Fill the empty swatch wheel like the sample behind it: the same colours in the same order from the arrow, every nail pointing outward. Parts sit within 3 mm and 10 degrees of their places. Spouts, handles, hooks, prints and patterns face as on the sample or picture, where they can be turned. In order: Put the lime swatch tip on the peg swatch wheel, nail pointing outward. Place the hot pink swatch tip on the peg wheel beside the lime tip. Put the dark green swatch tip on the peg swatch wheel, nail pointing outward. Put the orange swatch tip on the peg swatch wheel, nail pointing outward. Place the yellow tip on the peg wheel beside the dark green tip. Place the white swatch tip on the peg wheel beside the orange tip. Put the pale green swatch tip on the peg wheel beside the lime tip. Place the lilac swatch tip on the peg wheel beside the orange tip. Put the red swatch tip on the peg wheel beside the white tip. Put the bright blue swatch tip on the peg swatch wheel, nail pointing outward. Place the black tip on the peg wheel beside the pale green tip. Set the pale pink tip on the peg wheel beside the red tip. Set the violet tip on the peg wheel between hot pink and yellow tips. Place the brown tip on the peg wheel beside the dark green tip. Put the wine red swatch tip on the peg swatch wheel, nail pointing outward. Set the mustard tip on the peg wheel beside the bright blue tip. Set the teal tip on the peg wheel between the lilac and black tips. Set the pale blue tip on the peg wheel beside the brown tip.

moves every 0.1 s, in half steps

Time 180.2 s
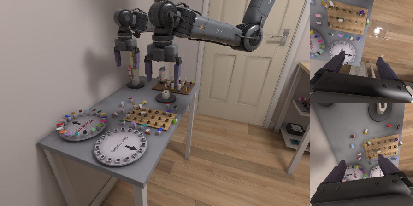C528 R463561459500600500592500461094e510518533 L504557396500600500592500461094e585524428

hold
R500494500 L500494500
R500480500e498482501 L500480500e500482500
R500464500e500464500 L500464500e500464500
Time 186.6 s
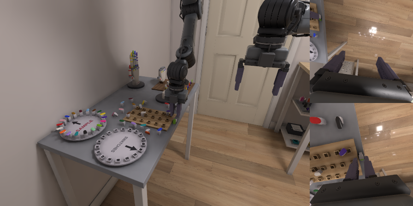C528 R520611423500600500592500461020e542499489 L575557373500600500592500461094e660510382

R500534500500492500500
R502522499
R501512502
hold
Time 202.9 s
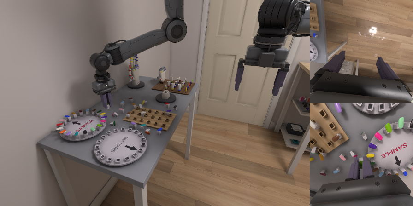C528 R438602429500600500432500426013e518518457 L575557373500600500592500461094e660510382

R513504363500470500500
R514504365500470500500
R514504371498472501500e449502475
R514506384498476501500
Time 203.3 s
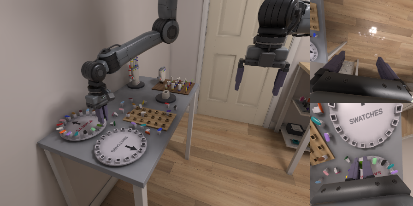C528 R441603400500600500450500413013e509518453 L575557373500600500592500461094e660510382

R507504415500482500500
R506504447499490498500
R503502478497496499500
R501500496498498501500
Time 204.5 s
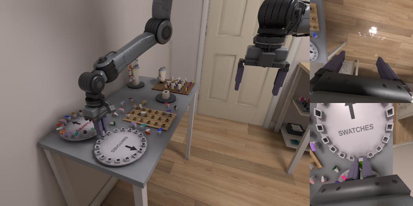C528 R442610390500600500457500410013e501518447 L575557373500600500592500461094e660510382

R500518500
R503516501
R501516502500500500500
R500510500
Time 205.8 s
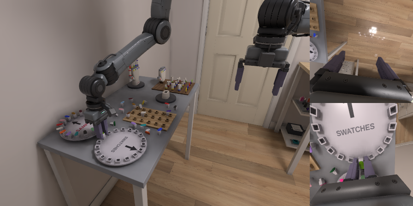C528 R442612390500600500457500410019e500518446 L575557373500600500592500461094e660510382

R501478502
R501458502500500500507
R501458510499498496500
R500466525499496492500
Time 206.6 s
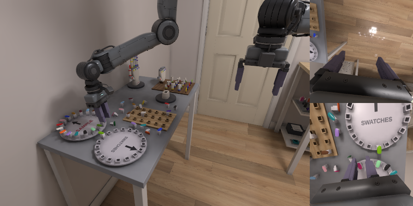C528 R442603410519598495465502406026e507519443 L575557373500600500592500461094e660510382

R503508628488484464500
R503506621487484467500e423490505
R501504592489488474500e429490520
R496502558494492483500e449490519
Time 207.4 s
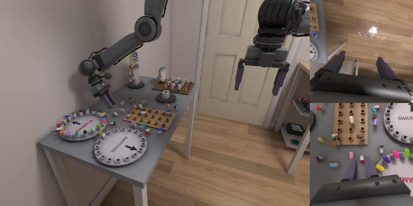C528 R442605439546588489478499403026e490516444 L575557373500600500592500461094e660510382

R500502500
R500520500
R498542501
R499550503
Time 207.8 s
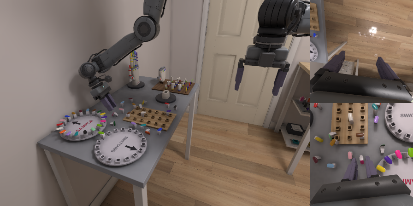C528 R442610439546588489478500403026e488515447 L575557373500600500592500461094e660510382

R499546503
R500532500
R500518500
hold
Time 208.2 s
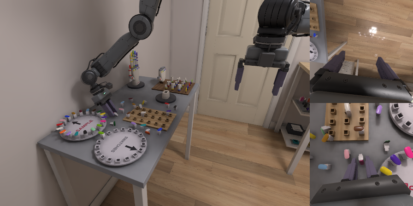C528 R442617439546588489477500403026e483514451 L575557373500600500592500461094e660510382

R500502500
hold
R500500500500500500474
hold
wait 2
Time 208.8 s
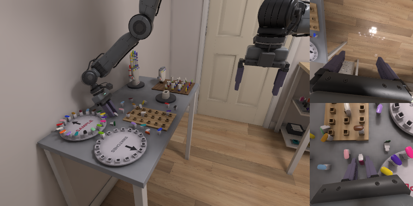C528 R442618439546588489477500403019e483514451 L575557373500600500592500461094e660510382

hold
hold
hold
hold
R500478500
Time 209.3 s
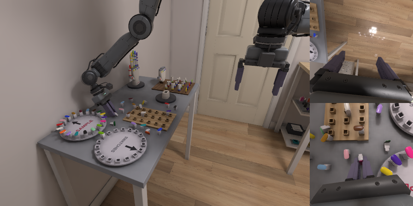C528 R442617439546588489478500403013e483514451 L575557373500600500592500461094e660510382

R499456498
R501446496500500500500
R501442489501500504500
R498446469503498516500
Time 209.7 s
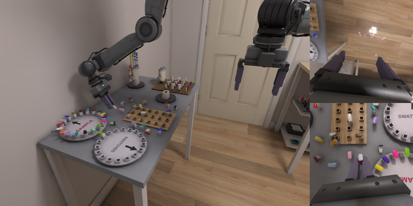C528 R442605437543590490477499403013e491516445 L575557373500600500592500461094e660510382

R497458448504496526500
R497476427506496536500
R492492414506496542500
R495502409504496545500e559502575
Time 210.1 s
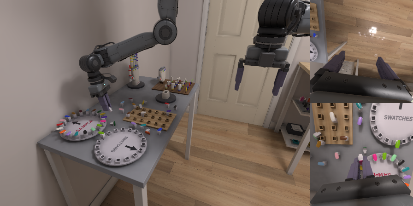C528 R440600421516599496481499402013e507519445 L575557373500600500592500461094e660510382

R495502409504494545500e537496587
R497502410504494543500e507490584
R497504410504494543500e473486570
R496506413504494545500e446488548
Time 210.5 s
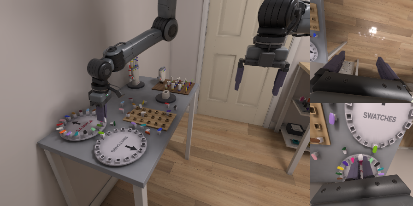C528 R439601401483599500486498401013e509517462 L575557373500600500592500461094e660510382

R499506414506494544500e430492513
R499506414508496544500e425496472
R494504430508496537500e434498455
R494502456504498526500
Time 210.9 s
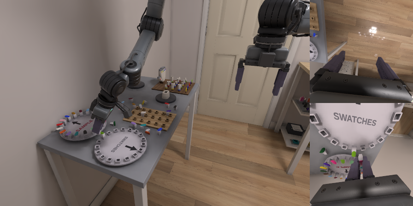C528 R438602384455589504490500401013e494516458 L575557373500600500592500461094e660510382

R497500480503498514500
R499500492
hold
hold
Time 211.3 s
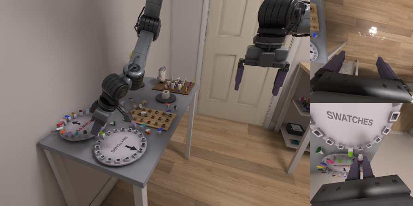C528 R438602383452587505490500400013e491516455 L575557373500600500592500461094e660510382

R502502499
R502512499
R502522499
R500526500
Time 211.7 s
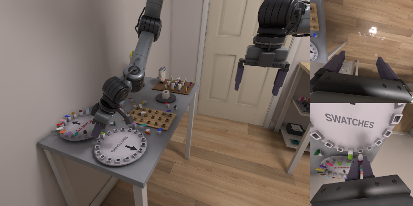C528 R438606382452588505490500400013e491516454 L575557373500600500592500461094e660510382

R500526500
R502522499
R502518499
R500516500
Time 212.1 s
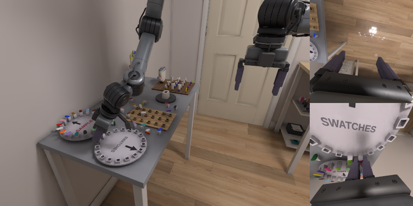C528 R438610382452587505490500400013e493517451 L575557373500600500592500461094e660510382

R500514500
R500510500
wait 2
R500504500500500500510
R500500500500500500506
hold
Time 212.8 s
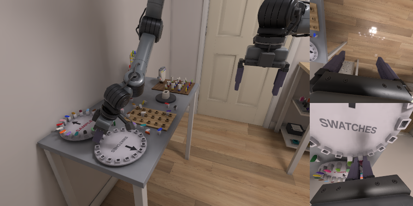C528 R438611382452587505490500400013e493517450 L575557373500600500592500461094e660510382

hold
hold
hold
hold
R500478500
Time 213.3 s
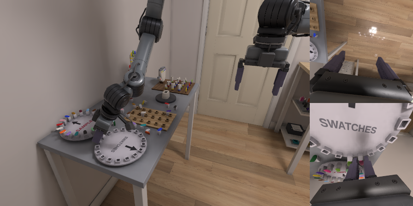C528 R439610382452587505490500400019e493517450 L575557373500600500592500461094e660510382

R501460502500500500507
R499462504
R500474513501502502500
R507486534501508504500
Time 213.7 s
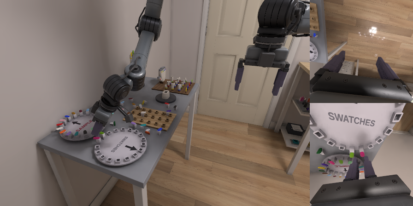C528 R439603384451587505489500401024e492516455 L575557373500600500592500461094e660510382

R511496559502514506500e495492535
R517504587503518509500e494490546
R518506604504522513500
R520508605503522514500
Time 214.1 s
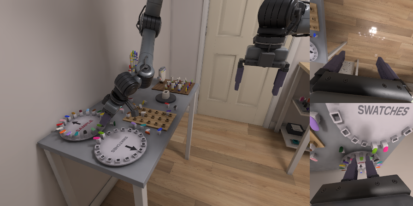C528 R443603404446583515474501403026e491514465 L575557373500600500592500461094e660510382

R519508595502520512500
R513506570503514509500
R508504542503508508500
R502502518
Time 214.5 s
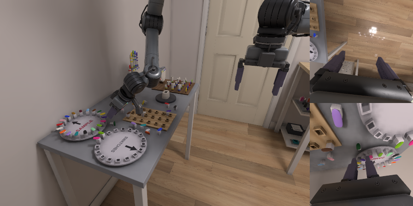C528 R445605418442579521465500406026e494513471 L575557373500600500592500461094e660510382

R502502506500502500500
R500500500
hold
R500504500
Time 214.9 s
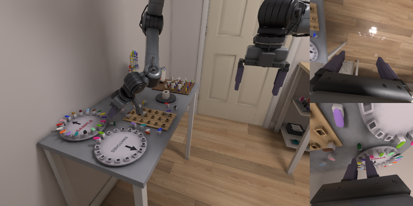C528 R445605418443579521465500406026e494513472 L575557373500600500592500461094e660510382

R500524500
R500544500500502500500e511510475
R504550499
R502542499
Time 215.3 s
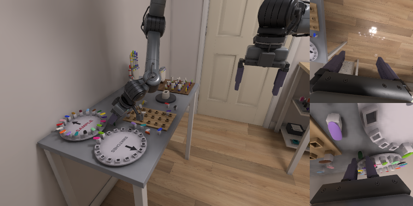C528 R446614418443579522464500407026e496514467 L575557373500600500592500461094e660510382

R502530499
R500516500500500500500
hold
hold
R500500500500500500474
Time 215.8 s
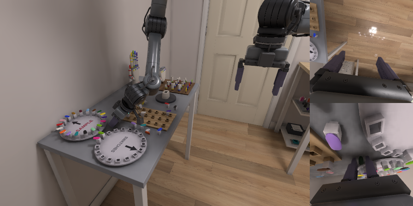C528 R446617418443579522464500407026e498515465 L575557373500600500592500461094e660510382

hold
hold
hold
hold
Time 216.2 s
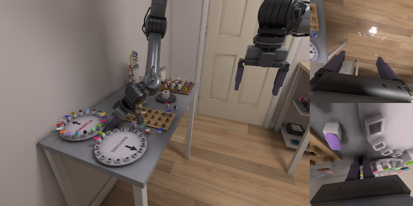C528 R446617418443579522464500407013e498515465 L575557373500600500592500461094e660510382

hold
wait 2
R498480501
R498456501
R501444502497500499500
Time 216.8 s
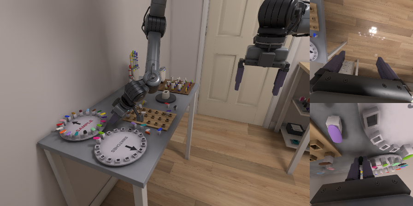C528 R446612418443579522464500407013e497514468 L575557373500600500592500461094e660510382

R503444501495502497500e482484540
R502452499483508493500e498482551
R501462497467514490500e534480564
R504480499454518484500e577480567
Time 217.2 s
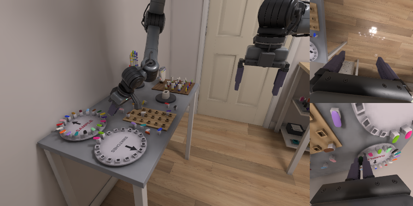C528 R446601418448584514458489410013e498510479 L575557373500600500592500461094e660510382

R506496500446522478500e608482552
R503500501446524476500
R503502503447524474500
R507502502447526469500e558500491
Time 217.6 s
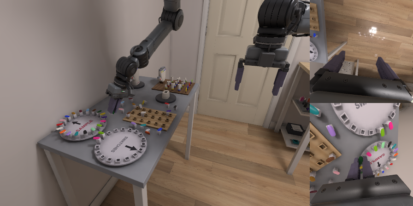C528 R446600418464592486439465429013e521508485 L575557373500600500592500461094e660510382

R509504501446526465500
R507506502446526459500e497510480
R510506499447526455500
R508504497450526451500
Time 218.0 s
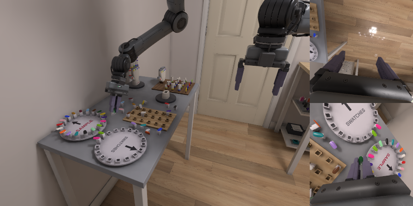C528 R448601419484588454417463459013e521510482 L575557373500600500592500461094e660510382

R509506495454524450500
R507504496456522451500
R506504498461520452500
R504502499470514460500e421498491
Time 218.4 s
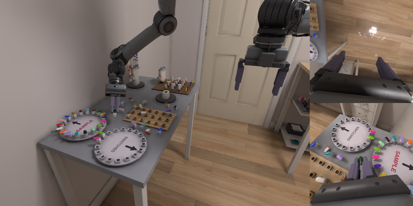C528 R450602418504570428402488484013e507512478 L575557373500600500592500461094e660510382

R501500497480508473500
R500520500491504486500
R502546499496500495500
R502554499
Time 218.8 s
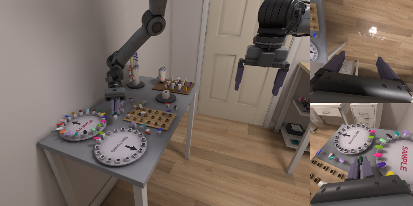C528 R450607418510561421401500488013e493511474 L575557373500600500592500461094e660510382

R500548500
R501538502
R501524502
R499512503
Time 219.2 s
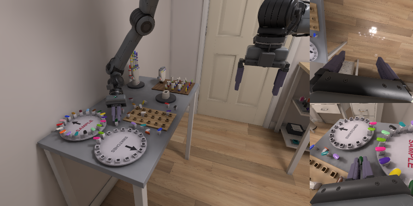C528 R450615418509561421401500488013e482510467 L575557373500600500592500461094e660510382

hold
hold
R502500499500500500510
R502500499500500500509
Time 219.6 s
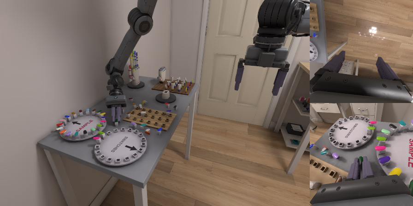C528 R450615418510561422401500488013e481510467 L575557373500600500592500461094e660510382

hold
hold
hold
hold
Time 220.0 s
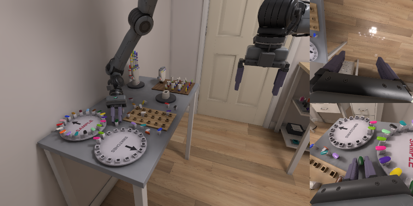C528 R450615418510561422401500488022e481510467 L575557373500600500592500461094e660510382

hold
hold
R499480498
R500458500500500500504
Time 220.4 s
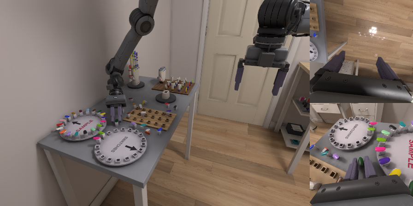C528 R450613417510561421401500488022e484511469 L575557373500600500592500461094e660510382

R504452505501500502500
R500456500502496506500
R497474499504486518500
R499490498506474532500
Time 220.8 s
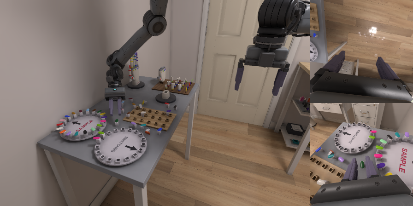C528 R450605418509564423402494483026e497511476 L575557373500600500592500461094e660510382

R502500499510462543500
R499500498513454551500
R499500498514448554500
R500502500513444552500
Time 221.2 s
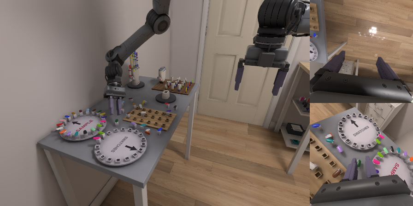C528 R450605418508574433422463449026e501510481 L575557373500600500592500461094e660510382

R500502500515442550500
R499500498516442547500
R501500497515440546500
R500500500517438543500
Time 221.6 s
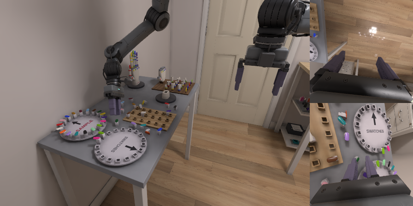C528 R450605418507584446470450419026e500507487 L575557373500600500592500461094e660510382

R498500501517436539500
R500502500517434537500
R499502498516432535500
R501502497516432530500e446478510
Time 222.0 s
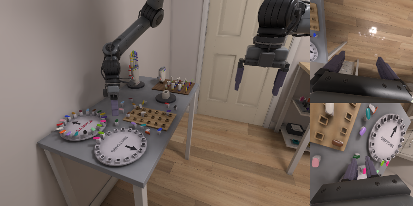C528 R450605417505592461529461412026e492503490 L575557373500600500592500461094e660510382

R499502498518430528500
R498502501519430525500
R500502500520430521500
R500502500519428519500
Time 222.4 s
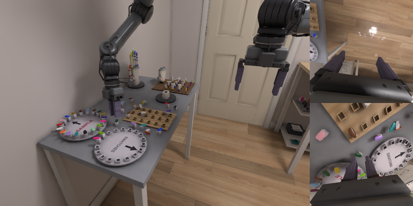C528 R450606417503597477577483438026e480498490 L575557373500600500592500461094e660510382

R499502498518426517500
R501502497519428513500
R499502498520432510500
R500502500517438507500
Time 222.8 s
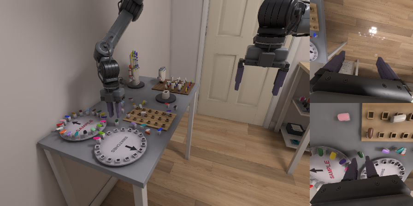C528 R450606417501600493599498487026e468496484 L575557373500600500592500461094e660510382

R501502502514454504500
R500502500509472501500
R500500500504488501500
hold
